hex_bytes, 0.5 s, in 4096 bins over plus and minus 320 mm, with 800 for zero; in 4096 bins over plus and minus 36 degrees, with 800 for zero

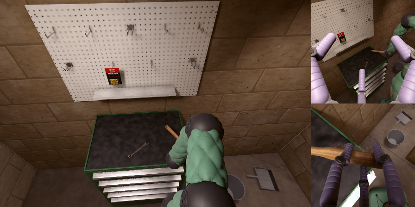R 202 875 476, 48 64 60, 87 -30 -38, 42. L -318 264 85, 51 7 86, 82 -34 -46, 102. Camera 1987, 0 72 69, 100 0 0

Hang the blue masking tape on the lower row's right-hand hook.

7D0AD49EC73C93E52EADD8007FF803800800800000
